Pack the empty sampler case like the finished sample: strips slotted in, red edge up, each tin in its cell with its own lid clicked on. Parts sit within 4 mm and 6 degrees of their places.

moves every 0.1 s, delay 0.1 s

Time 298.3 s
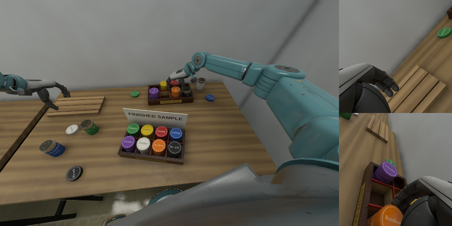C551 R510610383497600501409497541060t515508625i521584625m504583625e582553323 L376593344500600500497500400064t515493625i522413625m504414625e379541248 E480551

Rt500501500
hold
R501494501t500499500i500502500m500502500
R502483501
R505479503500505500500
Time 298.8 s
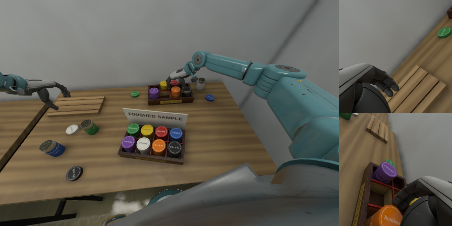C551 R510608383497600501409497541066t515506625i521587625m504587625e582553323 L376594344500600500497500400064t515493625i522413625m504414625e379541248 E480551

R509485506500512500500
R513492508499517500500e510490498
R516494510499520500500e511489497
R517495511500520500500
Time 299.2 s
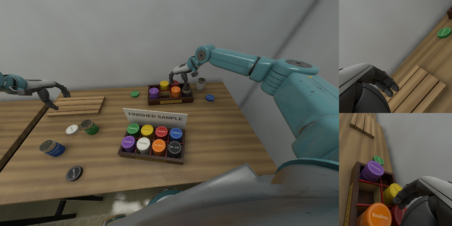C551 R514602386497600500418498557067t515506625i521588625m504588625e586549323 L376593344500600500497500400064t515493625i522413625m504414625e379541248 E480551

R517495511500520500500
R517496511500520500500
R516495511500520500500
R516495510500520500500
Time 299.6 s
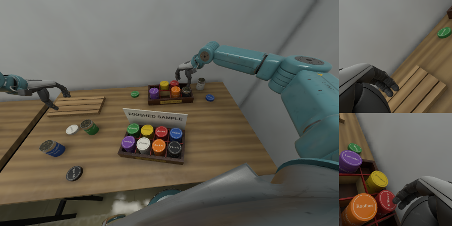C551 R521600390498600501438498578067t515506625i521588625m504588625e589546321 L376594344500600500497500400064t515493625i522413625m504414625e379541248 E480551

R516495510500520499500
R517496510499520499500
R517496511499520500500
R517495511500520500500
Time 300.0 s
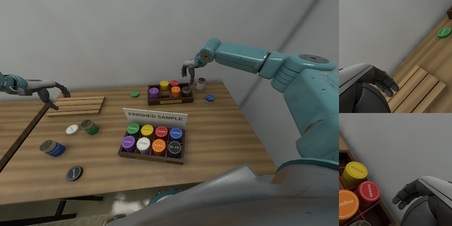C551 R528598395498600500463499593067t515506625i521588625m504588625e591545321 L376594344500600500497500400064t515493625i522413625m504414625e379541248 E480551

R517495511500520500500
R516495510500520499500e495494503
R516496510500520499500
R516496511500520499500
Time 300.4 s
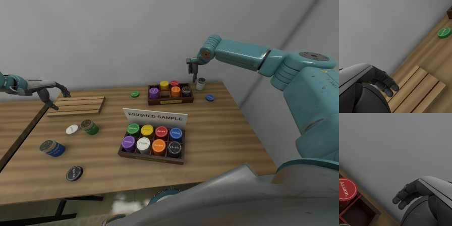C551 R535596399499600501491499600067t515506625i521588625m504588625e590544322 L376594344500600500497500400064t515493625i522413625m504414625e379541248 E480551

R517496511500520500500
R517495511500520500500
R516495510500520500500
R515496510500520499500
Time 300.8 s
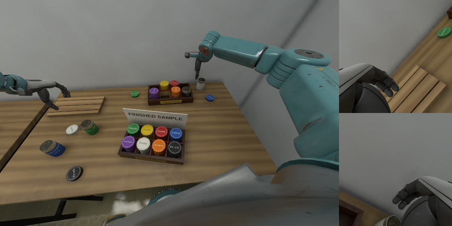C551 R542594404499600501520499598067t515506625i521588625m504588625e586543323 L376594344500600500497500400064t515493625i522413625m504414625e379541248 E480551

R514498510499520499500
R514500509499520500500
R512501508500520500500
R512507507500518499500
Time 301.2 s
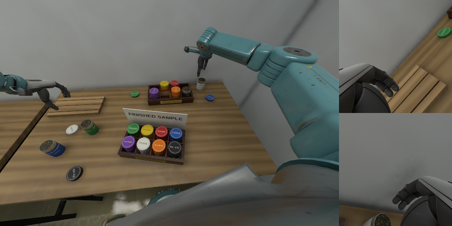C551 R548594408499600500548501588067t515506625i521588625m504588625e580542325 L376594344500600500497500400064t515493625i522413625m504414625e379541248 E480551

R513514508500514499500
R512520507500509499500
R508523505e492507501
R503519502
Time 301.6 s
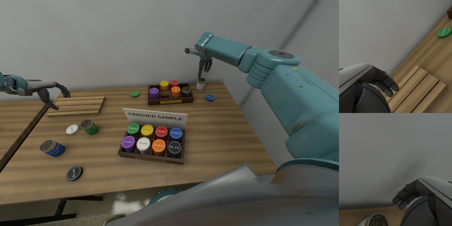C551 R553601411500600500563500578067t515506625i521588625m504588625e573545327 L376594344500600500497500400064t515493625i522413625m504414625e379541248 E480551

R501509501
hold
R500500500
hold
R500501500
R500503500
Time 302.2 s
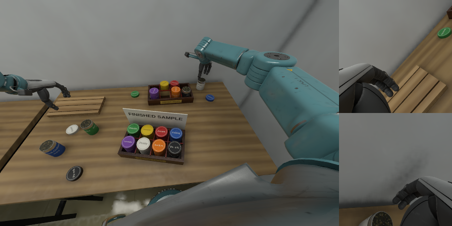C551 R554604411500600500563500578067t515506625i521588625m504588625e573546327 L376594344500600500497500400064t515493625i522413625m504414625e379541248 E480551

R500506500
R501508500
R501508500
R500508499500501500500
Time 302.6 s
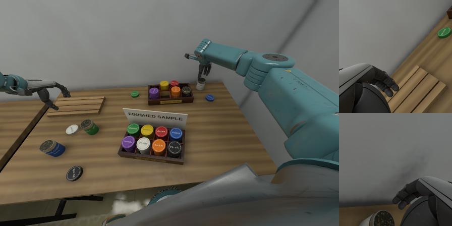C551 R554606411500600500563500578067t515506625i521588625m504588625e572548327 L376594344500600500497500400064t515493625i522413625m504414625e379541248 E480551

R500508499
R500508500
R500508500
R500508500
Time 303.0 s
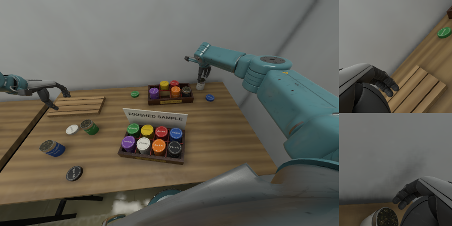C551 R554609411500600500563500577067t515506625i521588625m504588625e572549327 L376594344500600500497500400064t515493625i522413625m504414625e379541248 E480551

R500508500t500503500i500497500m500497500
R500508500t500508500i500491500m500492500
R500507500t500502500i500497500m500496500
R500504500t500505500i500497500
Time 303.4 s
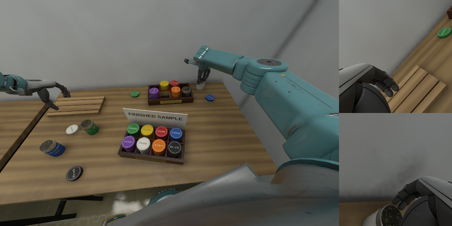C551 R554612411500600500563500577061t515509625i521584625m504585625e571551327 L376594344500600500497500400064t515493625i522413625m504414625e379541248 E480551

Rt500501500i500498500m500498500
Rt500504500i500495500m500495500
R500500500t500504500i500495500
Rt500504500i500496500m500495500
